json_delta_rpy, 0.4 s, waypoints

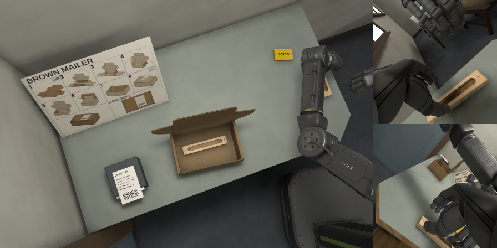R 455 103 874, -4 20 -98, -27 94 20, 27, tips 13 20 104, 17 59 105, 4 59 105, -10 59 102, -23 61 92. L 547 184 825, 0 -3 -100, -19 98 -3, 50, tips 13 -8 105, 18 -70 105, 3 -70 105, -11 -71 103, -23 -73 92. Base. Camera 154 739 2092, 18 -2 -98, -9 -100 1

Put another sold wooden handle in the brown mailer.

{"right": {"position": {"x": 0.0, "y": 0.3, "z": 0.0}, "rotation": {"roll": -0.1, "pitch": -0.1, "yaw": 0.0}, "thumb": {"thumb_x": 0.1, "thumb_y": -0.2, "thumb_z": 0.0}, "index": {"index_x": 0.0, "index_y": -0.3, "index_z": -0.7}, "middle": {"middle_x": 0.0, "middle_y": 0.1, "middle_z": 0.0}, "little": {"little_x": 0.8, "little_y": 0.6, "little_z": 0.0}}, "left": {"position": {"x": -0.9, "y": -2.7, "z": -55.3}, "rotation": {"roll": -0.1, "pitch": -0.1, "yaw": -0.5}, "thumb": {"thumb_x": 0.1, "thumb_y": 0.2, "thumb_z": 0.0}, "index": {"index_x": 0.0, "index_y": -0.2, "index_z": 0.0}, "middle": {"middle_x": 0.0, "middle_y": -0.2, "middle_z": 0.0}, "ring": {"ring_x": 0.0, "ring_y": -0.2, "ring_z": 0.0}, "little": {"little_x": 0.1, "little_y": 0.0, "little_z": 0.0}}}
